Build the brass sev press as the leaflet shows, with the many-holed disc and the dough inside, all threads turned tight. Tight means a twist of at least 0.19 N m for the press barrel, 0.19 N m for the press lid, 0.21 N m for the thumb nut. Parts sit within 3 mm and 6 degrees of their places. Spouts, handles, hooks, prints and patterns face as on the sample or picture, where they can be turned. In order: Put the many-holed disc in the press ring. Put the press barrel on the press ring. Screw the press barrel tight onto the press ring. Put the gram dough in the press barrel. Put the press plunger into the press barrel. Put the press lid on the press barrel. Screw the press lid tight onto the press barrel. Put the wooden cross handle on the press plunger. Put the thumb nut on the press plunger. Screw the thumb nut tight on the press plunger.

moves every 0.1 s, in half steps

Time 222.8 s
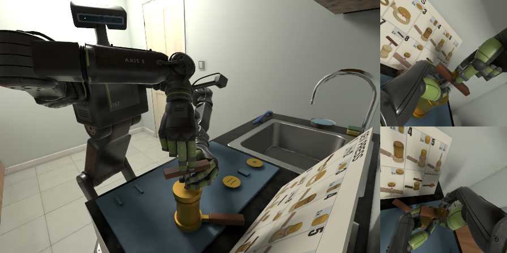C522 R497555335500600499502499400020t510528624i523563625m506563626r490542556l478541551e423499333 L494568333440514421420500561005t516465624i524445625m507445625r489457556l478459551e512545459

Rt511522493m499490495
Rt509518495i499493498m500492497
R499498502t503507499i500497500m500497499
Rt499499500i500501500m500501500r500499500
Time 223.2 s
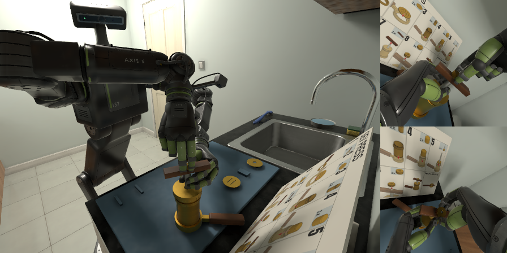C522 R497555335500600499502499400020t511528624i524564625m506563626r490543556l478541551e424499333 L494568334440514421420500561005t516465624i524446625m507445625r489457556l478459551e512545460

Rt499497500i500503500m500503500
R499496504t500495499i500505499m500506500
R499496504500486502500t503492500i500509500m500510500r500498503l501498502
R499496502500468500500t504494500i500507500m500507500r500499506l500498505e479498489
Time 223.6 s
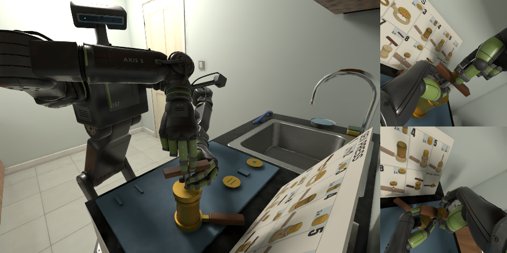C522 R497555335499600500509500400034t511521624i524570625m506571625r490541558l479540552e423499333 L494568334440514421420500560005t516465624i524446625m507445625r489457556l478459551e512545460

R497498503500444500500t504497501r500499506l501498505
R497498503502422500500l500499503
R499498502502412500500r500500502l500500502e431514467
R499498502500410498500t501501500r500500502l500500502
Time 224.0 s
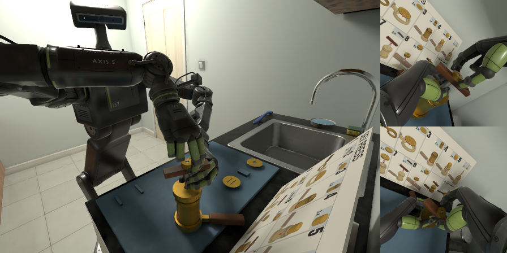C522 R497555335499600500561501421038t514520625i524573625m506573625r490540563l478539557e411500327 L494568334440514421420500560005t516465624i524446625m507445625r489457556l478459551e512545460

R499496502500410498500r500500502
R499496502502410500500r500500502l501500502e444526478
R499498502502410500500r500500502
R499496502501416498500
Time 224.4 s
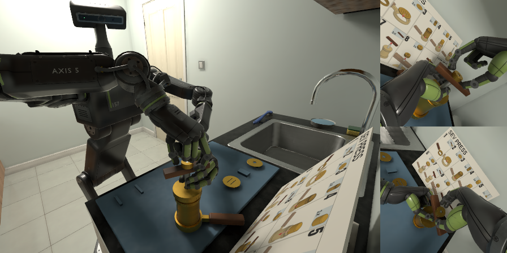C522 R496555335499600500597501475038t515520625i523574625m506573625r490540565l479539559e399505322 L494568334440514421420500560005t516466624i524446625m507445625r489457556l478459551e512545460

R499498504501444498500l500500501
R499496504500476498500
Ri501498500
hold
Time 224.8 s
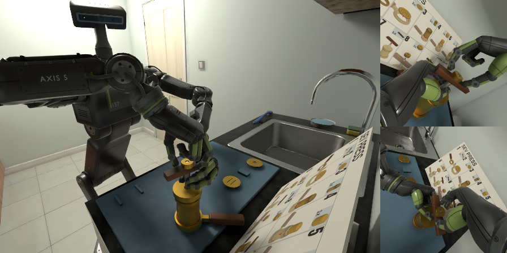C522 R497554335500600500600500493037t515521625i524573625m506573625r490540566l479539560e397508321 L494568334440514421420500560005t516466624i524446625m507445625r489457556l478459551e512545460

R499498504t500504500i500497500m500496500
R499500506t500509500i500491500m500491500 Lt498482493
R500502508t501506499i499498500m500497499l500500499
Rt501513497i499494499m500494498r500500497l500500498
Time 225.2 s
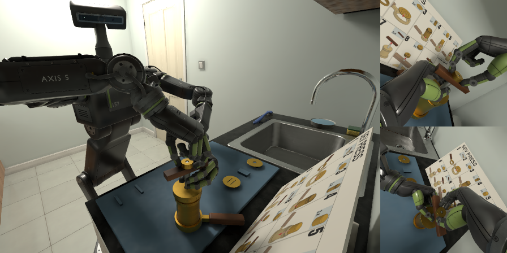C522 R497555336500600500600500493026t515526624i523567625m506567625r490540566l479539559e397508321 L494568334440514421420500560005t515466624i524446625m507445625r489457556l478459551e512545460

R499502504t502520494i499491498m500492497l501500497
Rt502521494i499490498m500491497r500500497
Rr500500497l501501497
Rt502520494i499492498m499492498r500500497
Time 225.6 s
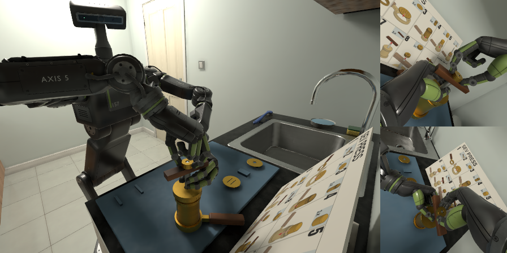C522 R497555336500600500600500493020t515529624i523565625m506564624r490540562l479539556e397508321 L494568334440514421420500560005t515466624i524446625m507445625r489457556l478459551e512545460

Rl500500498
R501500504500512500500r500500497l500500498
R501500504500530500500e509488504
R501500504499556502500m500493497r500501497l500501498
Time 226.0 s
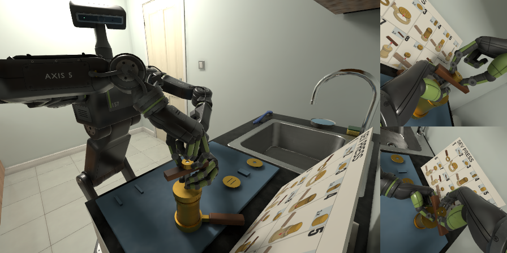C522 R497555336500600500598500479020t513529624i524564625m506564625r490540559l479540553e397507321 L494568333440514421420500560005t515466624i524446625m507445625r489457556l478459551e512545460

R501502504499578502500
R500502502498590500500t505520494l500501498e547470518
R499500502498592500500t506520493r499501499
R499500502499592502500
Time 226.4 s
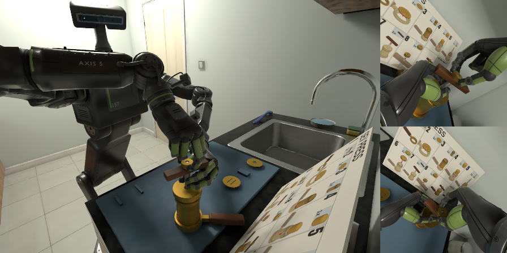C522 R497555336500600500566500425019t512530624i524564625m506564624r490541557l478541551e406501325 L494568334440514421420500561005t515466624i524446625m507445625r489457556l478459551e512545460

R500500502500594502500
R500500502498594500500t507520494m500491497r500501499l500501499e581482540
R499500504498590500500
R499500504498562500500
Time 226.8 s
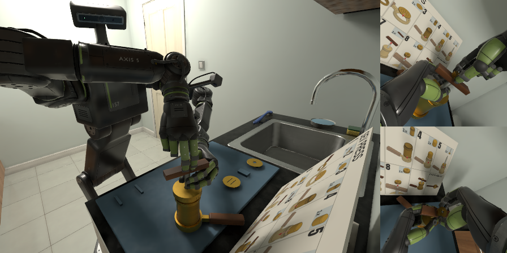C522 R497555336500600500508500400020t513530624i524564625m506565625r490542556l478542551e421498332 L494568334440514421420500561005t515466624i524446625m507445625r489457556l478459551e512545460

R499500504
R497500505500508502500
hold
hold
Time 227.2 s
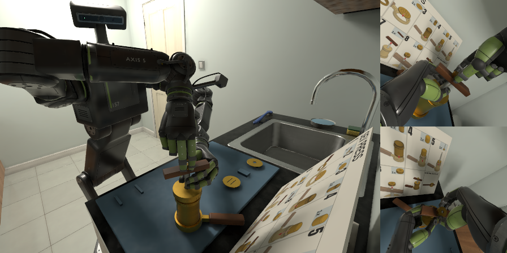C522 R497555336500600500501500400020t513530624i524564625m507566625r490542556l478542550e424498334 L494568334440514421421500561005t515466624i524446625m507445625r489457556l478459551e512545460

Rt507517495i499494498m499491496r500501500
R499498502t503507498i499497499m500496498
Rt500499500i500501500m500501500r500499500
R499496502500498500500t499497500i500502500m500504501r500499500
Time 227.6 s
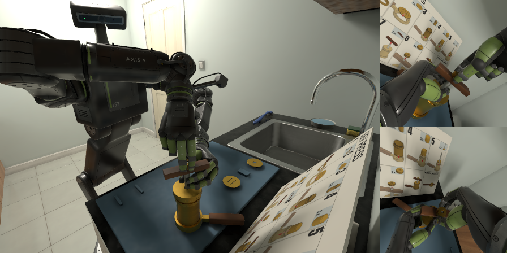C522 R497555336499600500501500400022t513528624i524566625m507566625r490542556l478542550e424498334 L494568334440514421420500561005t515466624i524446625m507445625r489457556l478459551e512545460

R499496504500482500500t500496500i500505500m500505501
R499496504500462498500t501492500i500508500m500508500r500499504l501498502
R497496503501434498500t502493500m500505500l501498505
R496496501502408500500t502496500i500503500r500497505l500499504e425512462
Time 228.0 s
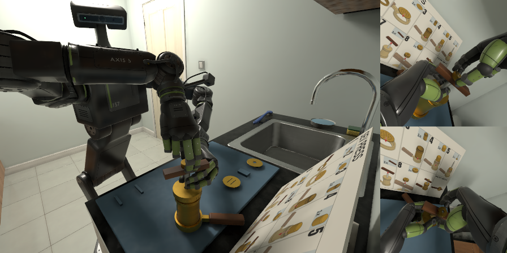C522 R497555336499600500538501407037t514521624i524573625m507573625r490541560l479540554e417499330 L494568334440514421420500560005t515466624i524446625m507445625r489457556l478459551e512545460

R498498500500398500500r500499505l500499503
R499498502500404498500r500500504l500499504e427522470
R499498502500440498500r500501503l501499504
R499496502500476498500r500500502l501500504
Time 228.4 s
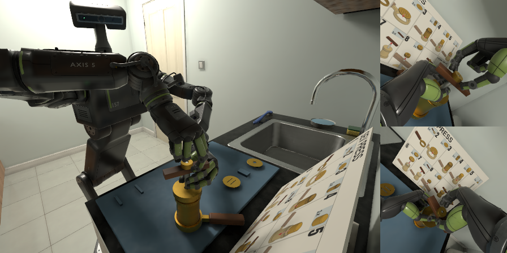C522 R496555336500600500581500442037t515521624i524573625m506573625r490540564l479539558e403502324 L494568334440514421420500560005t515466624i524446625m507445625r489457556l478459551e512545460

Rr500500502
Rl500500501
Rt500505500i500495500m500494500
R500500500t500511500i500489500m500488500
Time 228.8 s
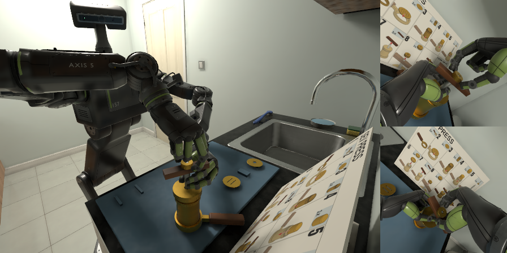C522 R496555336500600500582500442032t515523624i524571625m506571625r490540566l479539560e403503324 L494568334440514421420500560005t515466624i524446625m507445625r489457556l478459551e512545460

R499504496
Rt500504499i500499500m500498499
Rt501511497i499498499m500499498r500500498l500500498
Rt502519494i499494498m499496497r500500497l501500497
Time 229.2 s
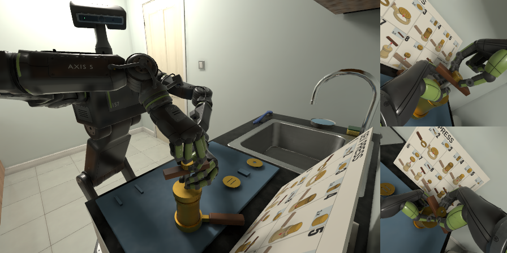C522 R496555335500600500582500442023t515528624i524567625m507565624r490540565l479539559e402503323 L494568333440514421420500560005t515466624i524446625m507445625r489457556l478459551e512545460

Rt502519494i499493498m499494497
Rt502519494i499490497m499492497r500500497l501501497
R500498502500504500500i499489497m500493498r500500497
R501498504500518500500l500500498
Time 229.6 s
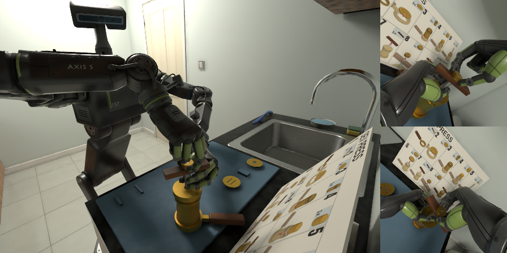C522 R496555335500600500580500440020t515529623i524566625m506562624r490540561l479540555e402503323 L494568333440514421420500560005t515466624i524446625m507445625r489457556l478459551e512545460

R501498504500538502500r500500497l500500498
R501498504500568502500t502519494i498491497m500495498l500500498
R501498504500592500500e578478533
R501498504498604500500m500494498r500501498l500501498
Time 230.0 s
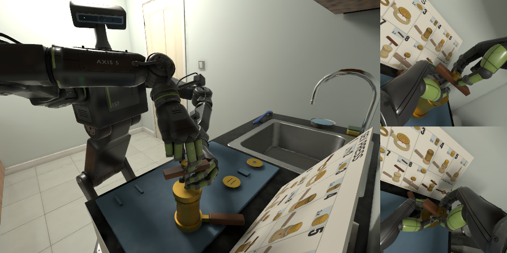C522 R496555335500600501539501408019t512529623i524564624m506563624r491540559l479540553e412500327 L494568333440514421420500560005t515466624i524446625m507445625r489457556l478459551e512545460

R500498502499600502500
R500498502498564500500t507519494i499493498
R499498502498524500500r499501499l500501499
R496498501
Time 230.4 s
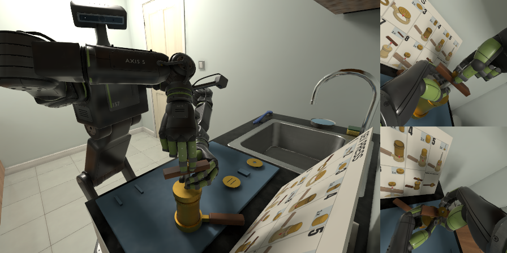C522 R497555335500600500502500400020t511529623i524563624m506565625r490541557l478541552e424499333 L494568333440514421420500561005t515466624i524446625m507445625r489457556l478459551e512545459

R496498501500502500500t509519494m499491496r499501499l500501499
Rt507515496i499496499m499493497r500501499
R499498502t502505499i500498500m500498499r501500500
R499498504t499499500i500501500m500501500r500499501l500499501
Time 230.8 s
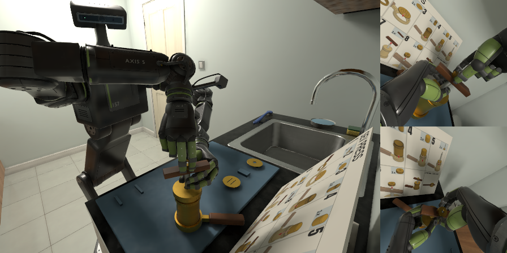C522 R497555335500600500502500400021t512529624i524564625m506565624r490542556l478542551e424499333 L494568333440514421420500561005t515466624i524446625m507445625r489457556l478459551e512545460

R499496504t499497500i500503500m500503500
R499496504500498500500t500495500i500505500m500505501
R499496504500482500500t502493500i500508500m500508500r500500503l501499503e489494496
R499496502500462500500t503494501i500506501m500506501r500499504
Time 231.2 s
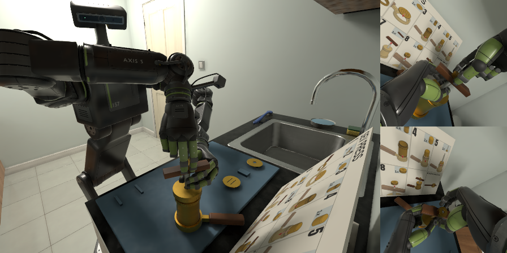C522 R497555336500600500510500401033t512523624i524570625m506571625r490541559l478540553e423499333 L494568334440514421420500560005t515466624i524446625m507445625r489457556l478459551e512545460

R498496500500434500500t503497501
R499496502502412500500r500501504l500500502
R499496502501400498500r500501504e421518463
R497498503500404498500t501500500r500500504l500500502
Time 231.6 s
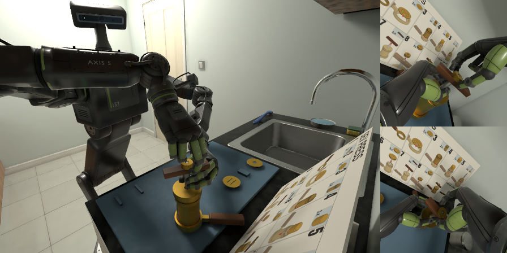C522 R497555335499600500568501427037t514521625i524573626m506573626r490541564l478540556e409501326 L494568334440514421420500560005t515466624i524446625m507445625r489457556l478459551e512545460

R499496502500440498500r500499503
R499498504500476498500l500500502
hold
Rl500500502
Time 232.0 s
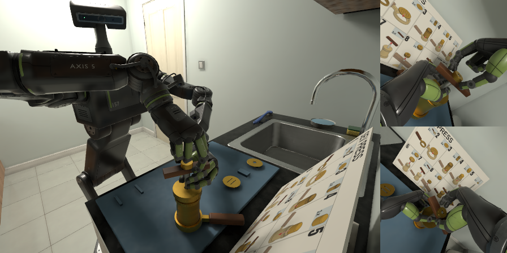C522 R497555336500600500581500441037t515521625i524573626m506573626r490540566l478540558e403503323 L494568334440514421420500560005t515466624i524446625m507445625r489457556l478459551e512545460

Rt500506500i499493500m500494500l501499502 Lt500478492i499507498m498512493
R498500500497502497500t500503500i499498500m500498500 Lt501474489i498509496m498514491
R496502501496502493500t501513497i499494498m500494498r500501498l501500499 Lt501473488
R497502503497500495500t500505500i500494500m500494500r500501500l501500500 Lt501471488i497510496m501514493
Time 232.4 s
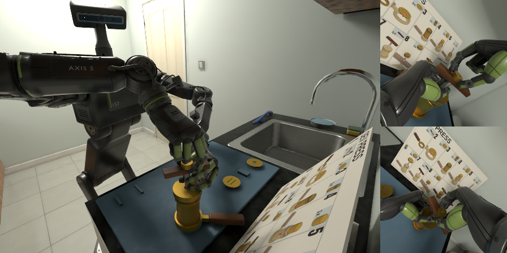C522 R497555335503600498580497440029t515525624i523569625m506570625r490540566l479539559e402504323 L494568333440514421420500560005t515466624i524447625m502445624r489457556l478459551e512545460

R499500502t500499500i500496500m500495500 Lm504512494
Ri500500501m500496501r500500501l500500501
Rt500503499i500498499m500499499 Lt500472488i498511495m500516491
Rt500511498i500495499m500497499r500500498l500500499
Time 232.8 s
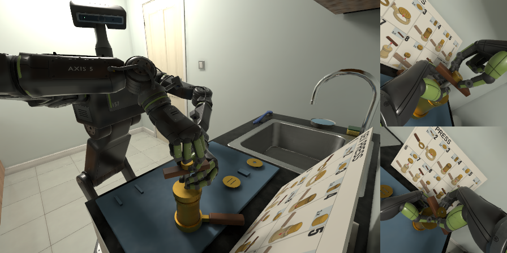C522 R497556335503600498580496441025t515525624i523566625m506564625r490541566l479539560e402504323 L494568334440514421420500560005t515465624i523446625m504445625r489457556l478459551e512545460

R499500502500504500500t500509498i500496499m500498499l500500498
R499498504500518500500r500500497 Li498510496m503513493
R499500504500536502500t501509498i499495499m500498499l500500498e534486513
R501500504500564502500t501510498i499495499m500497499r500500498l500500498
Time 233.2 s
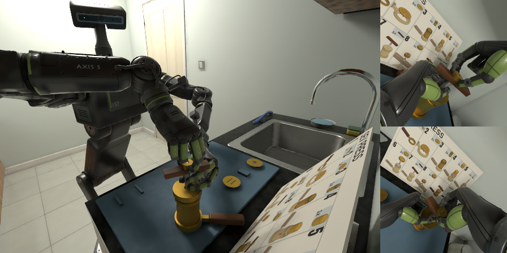C522 R496556335503600498567497426022t514527624i524564625m506563625r490540563l479539557e405503324 L494568333440514421420500560005t515465624i524446625m503445625r489457556l478459551e512545460

R501498504499588502500t502511498i499495499m500496498
R501498504498600500500t503512498i499495499m500495499r500501498e594484544 Lt499472488m502514492
R501498504498596500500t505513497i499494498m500494498l500501499
R499496504498560500500t507515496
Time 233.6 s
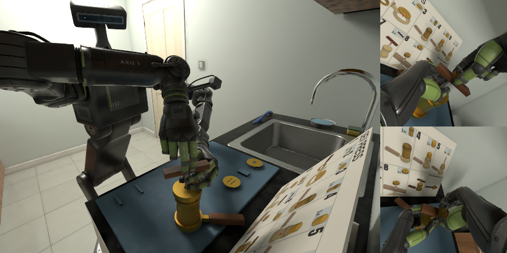C522 R497556335500600496507496400020t512528624i523563625m506563625r490541561l478540556e422499332 L494568334440514421420500561005t515465624i524446625m504445625r489457556l478459551e512545460

R499498504498522500500t507517496i499493498m499493497r500500499l500501499
R499498502500506500500
Rt508518495i499492498m499491497r500500499l500500499
Rt508520494r499501499 Lm501515491
Lt499478492i498508497m501512494
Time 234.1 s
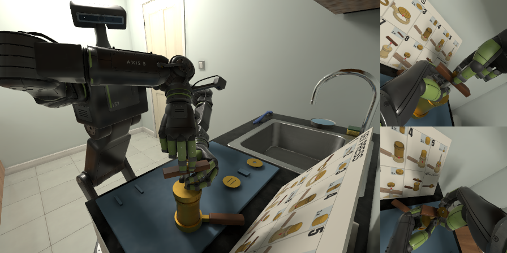C522 R497556335500600496503496400020t512528624i524562625m506563625r490541560l478541555e424500333 L494568334440514421421500561005t515465624i524446625m504445625r489457556l478459551e512545460

R499494502t509522493i498491497m500490496r500501498l501500498 Lt499492498i499503499m501504498
R499490502t510523493i498490497m500489495r500501498l501501498 L499496506t500501500i500499500m501499500
R500490502500500500500t509519494i498492497m500491496r500501497 L509496521t500503500i500497500m499497500
R500492502500498500500t508517495i498492498m499492497l500501498 L521496536t500505500i500495500m499495500
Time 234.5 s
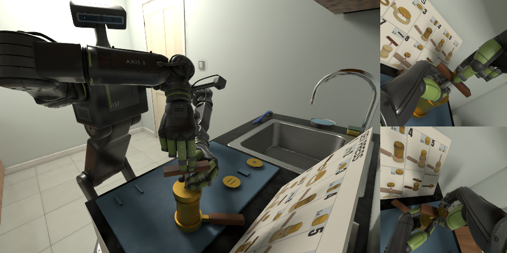C522 R496555335500600496503496400019t515528624i524563625m507562625r490542558l479541553e424499333 L494568334440514421421500561008t516467625i524444626m505443626r489457556l478459551e513545461

R501494504500488500500t505518495m499494498 L529496547t500516499i500483499m499484499r500500503l500500503
R499494506500474498500i499491497r500500499 L530496548i500480498m501482499r500501504l500501503
R499496504500452498500t501517495 L529496545t500510500i499485500m502486500r501502507l501502506
R499496502500434498500e444504472 L526494541i499495500m502495500r500501504l501501504
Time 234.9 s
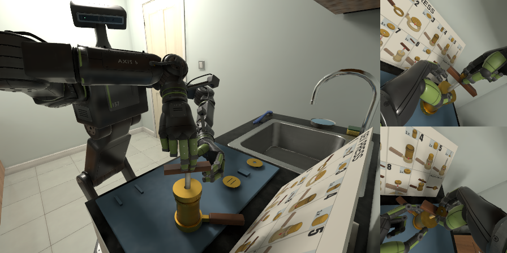C522 R496555336501600496523496403019t519529624i524564625m505561624r490543556l478542551e419500330 L501568344440514421420500560042t515482624i524424625m505425625r490458560l478460554e516547470

R497496503500428500500t499514496i499491497m500496498 L523486536r500500503l500500503
R495496505500432500500t499512497i499492498 L517472529r500500502l500500502
R497496505500458498500t499514496i498491497 L510458518r500500502
R499496504500484498500t500516495i498490497m500495498 L502454508
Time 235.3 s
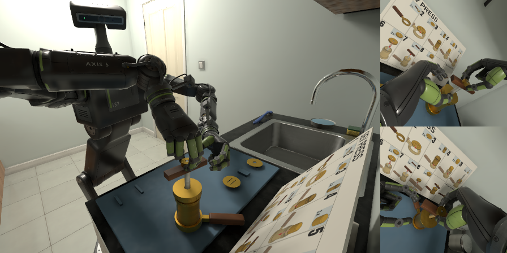C522 R496555336502600497562496421020t518528624i524564625m505562624r490543556l478542551e407502325 L505564349440514421420500560043t515482625i524424625m506424625r490459564l478460558e518543477

Rt499514496i498491497 L499468502r500500501l501500501
Rt499512497i499492498m501496499 Lr500501501
Rt499514496m501495498
Rt500512497i499493498m500497499 Lr500501501
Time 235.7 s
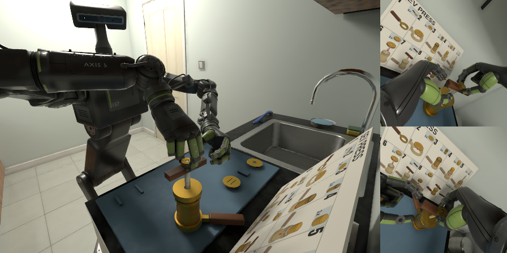C522 R496555336503600497564496423020t516528624i524564625m506562625r490543556l478542551e407502325 L506560349440514421420500560043t515482625i524424625m506424625r490459565l479460559e519539476

Rm500496498
hold
Rt500508498i499495499m500497499 L496496501
Rt500502500i500499500m500499500 L494496493
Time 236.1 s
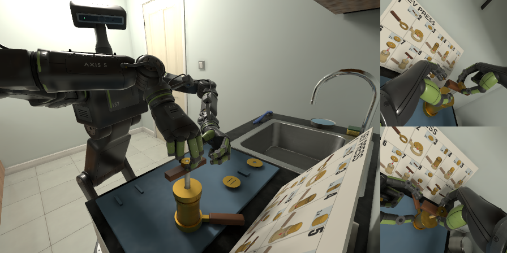C522 R496555336503600497564496423020t516528624i524564625m506562625r490543556l478542551e407502325 L505560349440514421420500560043t515482625i524424625m506424625r490460566l479460559e519539476

R499498502t500499500i500502500m500502500 L492496485
R499498502t500497500i500504500m500504500 L490496482
R499496502500496500500t500494500i500507500m500508500r500500501l500500501 L490496482
R501496504502480501500t500493500i500507500m500510500r500499502l501498503e487498497 L489496480
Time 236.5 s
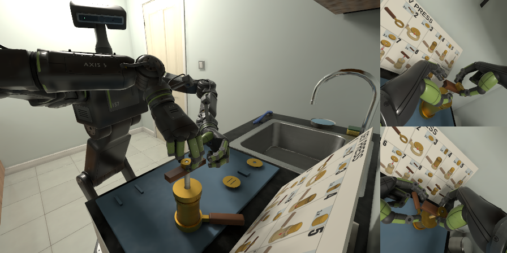C522 R496555336503600497565496424028t516525625i524569626m506567625r490543556l478542551e407502325 L504559345440514421420500560043t515482625i524424625m506424625r490460566l479460559e518538472

R501498504503458503500t499495500m500509500r500498506l501498505 L492498481l500501501
R498500500503432505500t499498500i500502500m500503501r500499504l500499503 L491498486
R498500500503422503500l500499502 L494498491
R498498500502448501500m500498500r500500502l500500502
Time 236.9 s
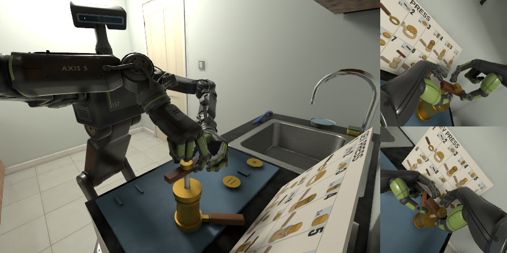C522 R496555336500600500591500458038t515520625i524573626m506574626r490541561l478540555e399505322 L502559341440514421420500560043t515482625i524424625m506424625r490460566l479461560e517538468

hold
Rr500500502l500500502 L501496504
Rr500500502l500500502
Rr500500502
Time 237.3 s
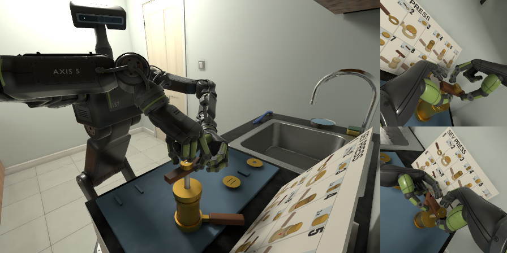C522 R496555336500600500594500466038t515520625i524573626m506573625r490541563l478539558e398506322 L502559341440514421420500560043t515482625i524424625m506424625r490460566l479461560e517538468

Rt500503500i500498500m500499500r500499503l501500502 Lt500498500m500501500
R498500500499500496500t500512500i500488500m500489500r500499502 L497498503t500494500i500504500m500505500
R500506500498500492500t500510498i500495499m500496499r500499500l501500500 L494500501
R500506502496500493500t500505500i500495500m500496500r499500500l500499500 L493500504t500495500i500504500m500505500
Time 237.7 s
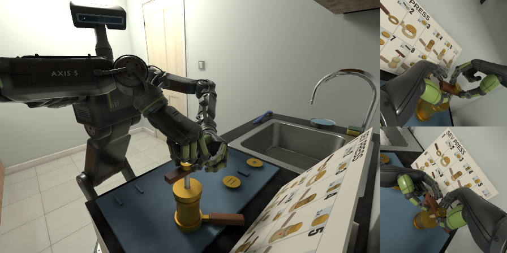C522 R496556335503600500594497466024t515527625i524566626m506566625r490540566l479539560e397507322 L502560341440514421420500560035t515478625i524427625m506428625r490460566l479461560e517538468

Rt500503499i500497499m500499500r499500500 L495500503t500495500i500504500m500505500
Rt501514496i499491498m500493498r500500499l500500499 Li500504500
Rt502526491i498486496m500488495r500500497l501500497 Li500504500
Rt503531488i498484495m499486494 Lt500496499i500501500m500502499l500500499
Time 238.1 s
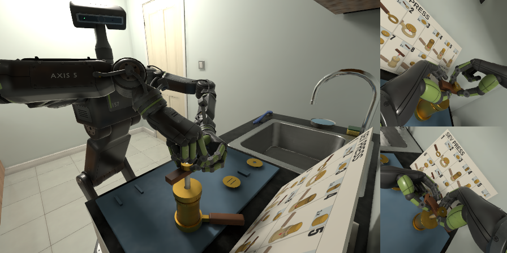C522 R496556336504600499594496466020t515529624i524564625m506564624r490540565l479539558e397507321 L501560341440514421420500560026t515473625i524432625m506433625r490460566l479461560e517538467

Rr500500497l501501497 Lt499500500i500501500m501500500
R500500502500510500500r500500497l501501497
R500500502500526500500m500488495e518486506 Ll501500500
R501500504500552502500r500500497l500500498
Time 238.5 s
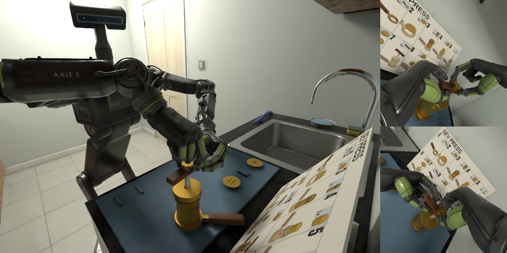C522 R496556335504600499591496458018t515530624i525563625m505564624r490540561l479540555e398506322 L501560341440514421420500560026t515474625i524433625m507433625r490460566l478461559e517538467

R501500504500580502500
R501500504498570500500t505529488r500501497l500500498 Lm499500500
R500498502498536500500
hold
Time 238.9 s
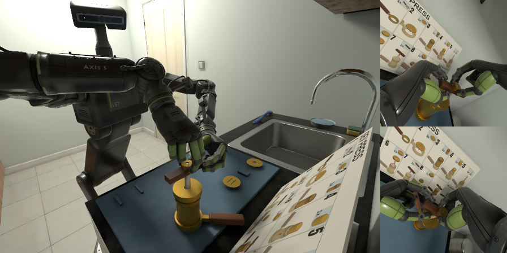C522 R497556336503600497565496424018t513530624i525562625m506564624r490540558l479540553e407503325 L502560341440514421420500560026t515474625i524433625m506433625r490460566l479461559e517538467

Rt507528489i497488496r500501499l500501499
R499498502
hold
Rm500488495r500501499l500501499 Lm501502500
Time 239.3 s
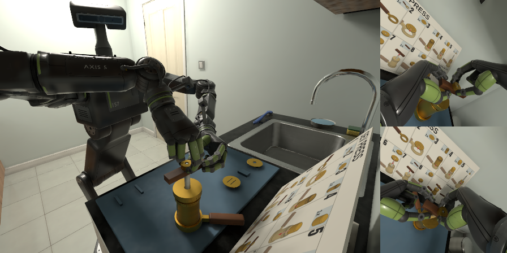C522 R496556336503600497564496424018t514530624i524563625m506564624r490541557l478541552e407503325 L501560341440514421420500560026t515474625i524433625m506432626r490460566l479461559e517538467

Rt506534486i497484494m500485494
Rt507535484i497483493m500485493 Li500501500
R500500502500506500500r499501499 Lm500502499
R500500502500518500500
